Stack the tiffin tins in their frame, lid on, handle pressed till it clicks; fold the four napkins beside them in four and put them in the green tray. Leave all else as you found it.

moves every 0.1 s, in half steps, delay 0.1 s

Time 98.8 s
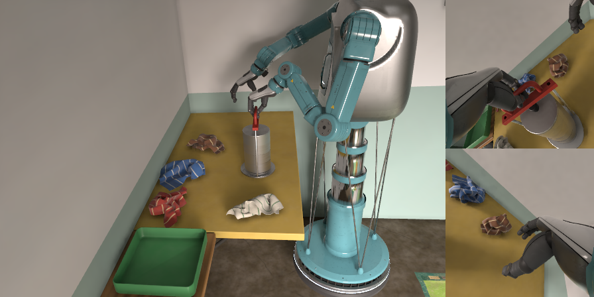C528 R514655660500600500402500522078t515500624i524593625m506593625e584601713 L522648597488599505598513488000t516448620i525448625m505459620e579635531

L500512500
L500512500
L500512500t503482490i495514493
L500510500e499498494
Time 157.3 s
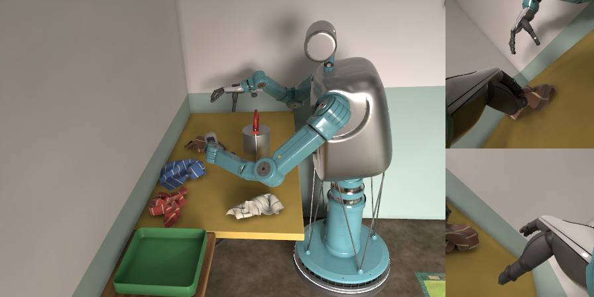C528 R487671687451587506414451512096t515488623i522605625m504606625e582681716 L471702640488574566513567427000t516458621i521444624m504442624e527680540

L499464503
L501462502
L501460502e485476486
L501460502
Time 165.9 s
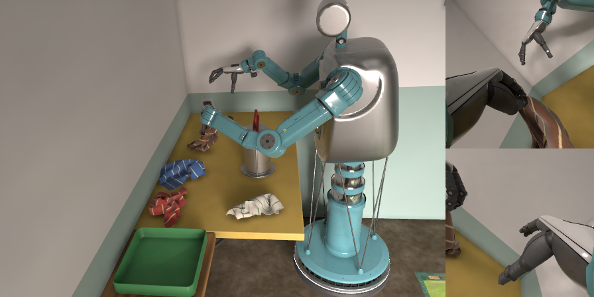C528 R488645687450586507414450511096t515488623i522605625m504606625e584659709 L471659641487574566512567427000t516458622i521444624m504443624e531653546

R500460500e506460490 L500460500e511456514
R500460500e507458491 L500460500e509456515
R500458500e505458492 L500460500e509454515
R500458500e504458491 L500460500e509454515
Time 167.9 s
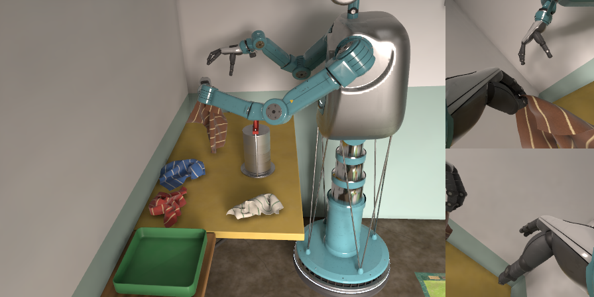C528 R487623686450586507414450512096t515488623i522605625m504606625e587637703 L471638641488574566513567427000t516458622i521444624m504443624e538628556

hold
hold
hold
hold
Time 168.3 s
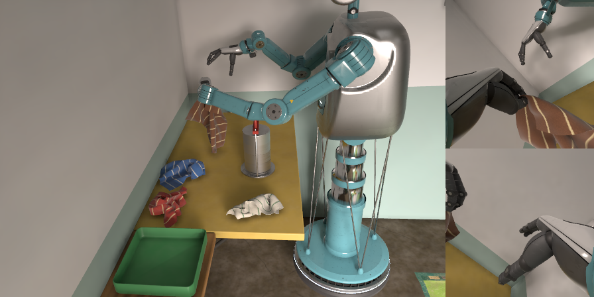C528 R487623687450587507414450512096t515488623i522605625m504606625e587637703 L471638641488574566513567427000t516458622i521444624m504443624e538628556

hold
hold
hold
hold
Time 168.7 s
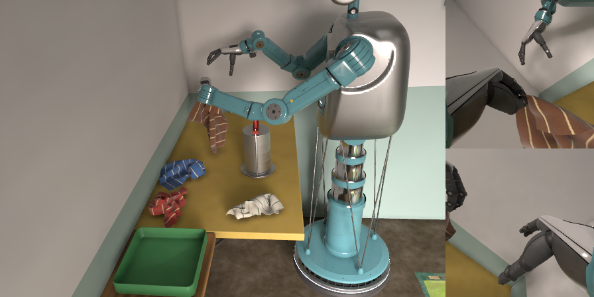C528 R487623687450586507414450512096t515488623i522605625m504606625e587637703 L471638641488574566513567427000t516458622i521444624m504443624e538628556

hold
hold
hold
hold
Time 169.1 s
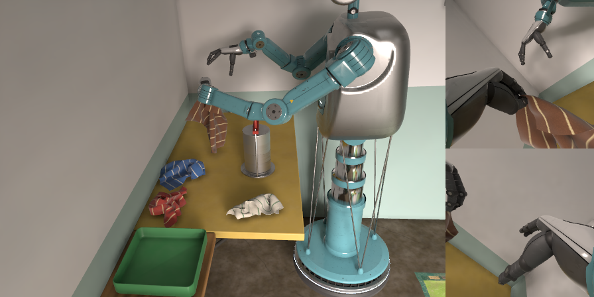C528 R487623687450586507414450512096t515488623i522605625m504606625e587637703 L471638641488574566513567427000t516458622i521444624m504443624e538628556

hold
hold
hold
hold
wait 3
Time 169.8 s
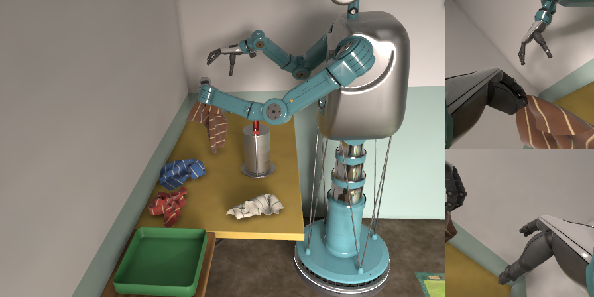C528 R487623687450586507414450512096t515488623i522605625m504606625e587637703 L471638641488574566513567427000t516458622i521444624m504443624e538628556

hold
hold
hold
hold
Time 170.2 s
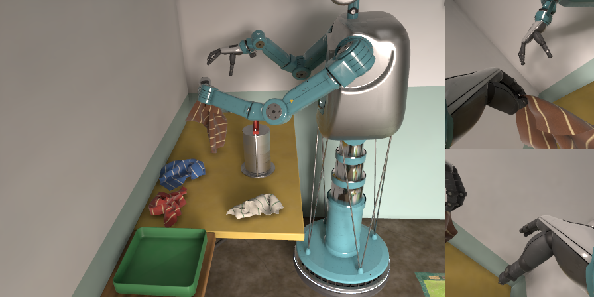C528 R487623687450586507414450512096t515488623i522605625m504606625e587637703 L471638641488574566513567427000t516458622i521444624m504443624e538628556

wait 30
R513520495500496500500t500503501i499498501m500497500 L507482496503494501500
R529544485499494503500t500507501i499497501 L515464491505486501500
R544564476500492504500t500508501i500495501m500494500 L525448487508480502500e519530454
R551576472500490504500t500507500i500493500m500492500 L531436486510478501500
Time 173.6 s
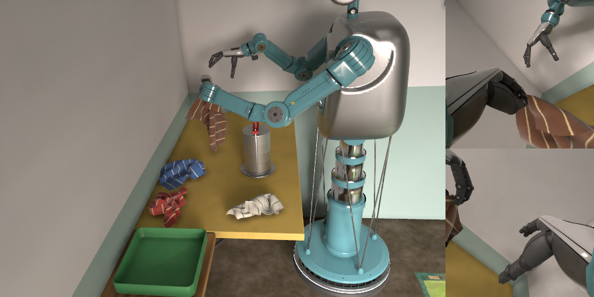C528 R490628685450586505414449510096t515490624i521603625m504604625e592639703 L472634640484573567516568429000t516458622i521444624m504443624e539631553

R554584473500488504500t500506500i500491500m500494500 L536432486511476503500
R555586472500488507500t500506500i500495499m500493500 L536432490512474505500
R555584472500488507500t500507500i500496500m500490500 L538434494513472506500
R554582473500490504500t500507500i500495500m500492500 L536434495514470508500
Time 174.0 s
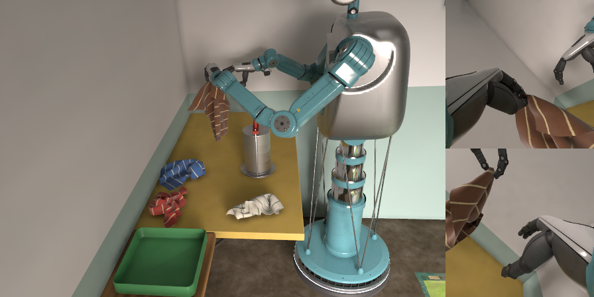C528 R501645679446584501416446503081t515499624i521594625m504597625e610648702 L478620637470567568527574438000t516458622i521444624m504443624e544636544

R542568477499492503500t500506500i500494500 L536438497514470508500e530528519
R532548483499494503500t500506500m500495500 L534442499514470508500e526522520
R515526491i500495500 L531446498512470509500e525520527
R505508497500498500500t500507500i500496500m500497500 L530452499511470510500e525518534
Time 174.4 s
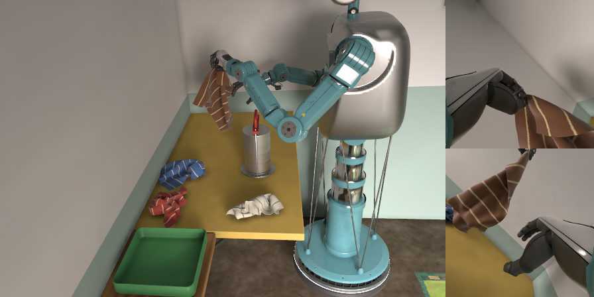C528 R511659674443582498418443497066t515507624i521588625m504588625e625651699 L486606636452558565534581453000t516458622i521444624m504443624e550642547

Rt500501500i500498500m500498500 L525462499510476508500e521514532
Ri500499500 L518474499506482506500e518512527
L508486498502490503500
hold
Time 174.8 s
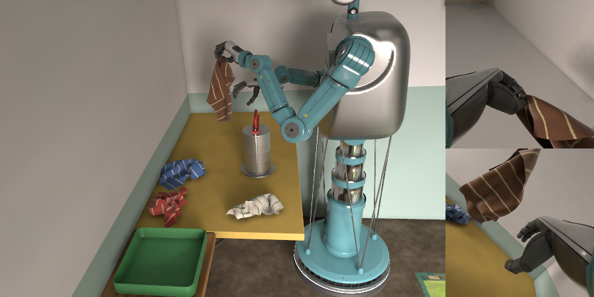C528 R511660673443582497418443497059t515510624i521585625m504585625e625651699 L491597635438551559537586465000t516458622i521444624m504443624e555645554

hold
hold
hold
hold
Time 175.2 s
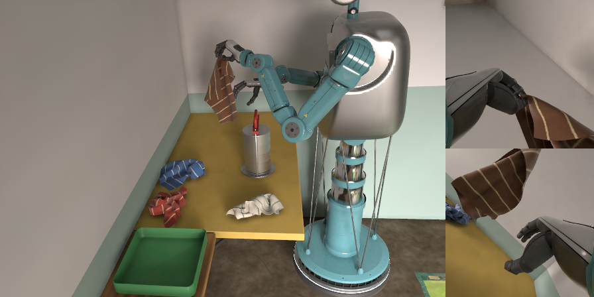C528 R511660673443582497418443497060t515509624i521584625m504584625e625651699 L491597635436550558537586466000t516458622i521444624m504443624e555645555

hold
hold
Re502506487
Re505518465
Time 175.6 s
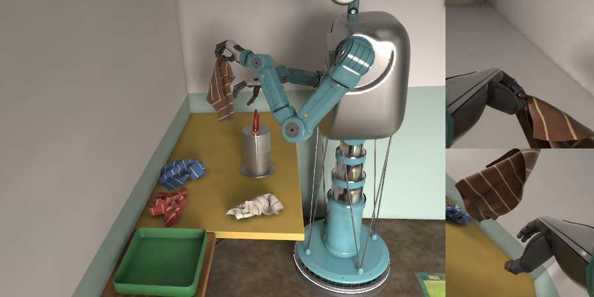C528 R511660673443582497418443497060t515509624i521584625m504584625e625651699 L491597635436550558537586466000t516458622i521444624m504443624e555645555

Re507524445
Re505524437
Re503522433
Re500520433
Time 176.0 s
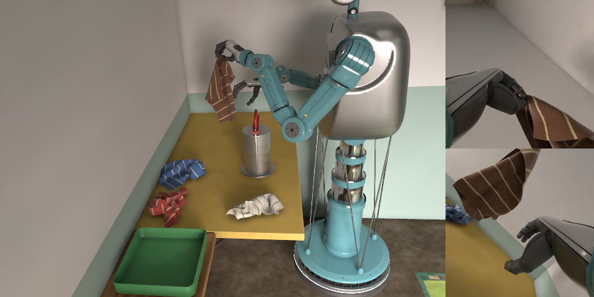C528 R511660673443582497418443497060t515509624i521584625m504584625e627655689 L491597635436550558537586466000t516458622i521444624m504443624e555645555

hold
Re499504479
hold
hold
